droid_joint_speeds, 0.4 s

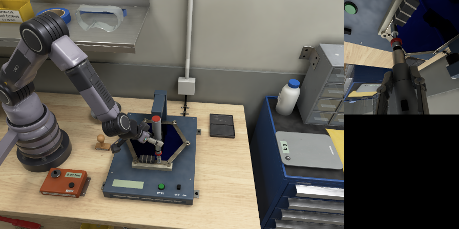R joints 22 41 110 75 37 -132, 479 -65 208, 44 45 -78, -71 70 0, 27. Camera 594 -647 887, -7 72 -69, 100 10 0

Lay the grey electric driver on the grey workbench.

[0.00, -0.07, -0.02, -0.11, 0.02, 0.19, 1.00]
